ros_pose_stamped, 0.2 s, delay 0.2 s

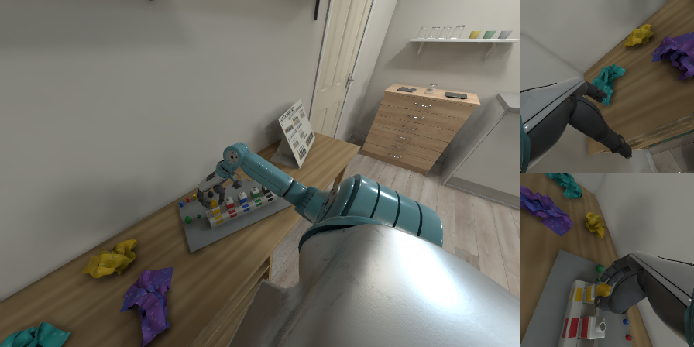R 485 -374 888, -1 -1 -100, 84 55 -1, 30, tips 15 25 124, 24 69 125, 6 70 125. L 373 179 914, -6 0 -100, -100 0 6, 96, tips 15 12 123, 21 -106 124, 4 -106 125. Base. Head -60 38. Camera 113 -75 1370, 39 -68 -61, -87 -50 0
right_pose: {position: {x: 0.4852, y: -0.3739, z: 0.8877}, orientation: {x: -0.475, y: -0.880, z: 0.008, w: 0.000}}
right_gripper: {position: 0.0295}
right_thumb: {thumb_x: 0.0147, thumb_y: 0.0250, thumb_z: 0.1237}
right_index: {index_x: 0.0243, index_y: 0.0694, index_z: 0.1252}
right_middle: {middle_x: 0.0061, middle_y: 0.0696, middle_z: 0.1248}
left_pose: {position: {x: 0.3734, y: 0.1788, z: 0.9143}, orientation: {x: 0.707, y: -0.707, z: -0.022, w: 0.021}}
left_gripper: {position: 0.0960}
left_thumb: {thumb_x: 0.0151, thumb_y: 0.0120, thumb_z: 0.1231}
left_index: {index_x: 0.0212, index_y: -0.1057, index_z: 0.1242}
left_middle: {middle_x: 0.0041, middle_y: -0.1062, middle_z: 0.1253}
base: {forward: 0.0000, left: 0.0000, turn_left: 0.000}
head: {pan: -1.048, tilt: 0.662}

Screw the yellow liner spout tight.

right_pose: {position: {x: 0.4874, y: -0.3749, z: 0.8880}, orientation: {x: -0.041, y: -0.999, z: 0.004, w: -0.001}}
right_gripper: {position: 0.0304}
right_thumb: {thumb_x: 0.0148, thumb_y: 0.0247, thumb_z: 0.1237}
right_index: {index_x: 0.0243, index_y: 0.0696, index_z: 0.1252}
right_middle: {middle_x: 0.0060, middle_y: 0.0692, middle_z: 0.1247}
left_pose: {position: {x: 0.3738, y: 0.1788, z: 0.9141}, orientation: {x: 0.707, y: -0.707, z: -0.022, w: 0.021}}
base: {forward: -0.0001, left: -0.0002, turn_left: 0.000}
